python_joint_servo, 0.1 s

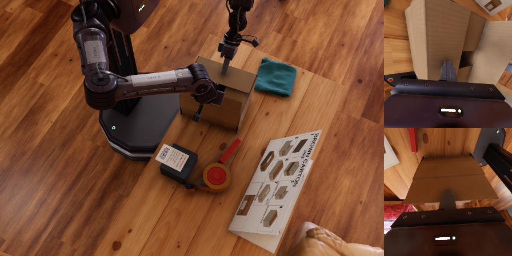R joints 106 48 -111 100 -62 28 45, 487 -144 284, -9 41 -91, -98 -19 1, 0. L joints 94 43 -114 111 -35 4 -14, 461 22 215, 11 -56 -82, 15 -80 57, 0. Torso joints 823. Base. Camera 804 -821 1624, -21 36 -91, 86 51 0
right.servo_j([1.855, 0.841, -1.946, 1.739, -1.082, 0.486, 0.780])
right.gripper.move(0.000)
left.servo_j([1.646, 0.757, -1.989, 1.931, -0.611, 0.068, -0.236])
left.gripper.move(0.000)
torso.move(0.823)
base.move(0.000, 0.000, 0.000)

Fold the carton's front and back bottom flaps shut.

right.servo_j([1.849, 0.832, -1.939, 1.742, -1.078, 0.480, 0.794])
left.servo_j([1.641, 0.752, -1.993, 1.927, -0.610, 0.067, -0.237])
left.gripper.move(0.001)
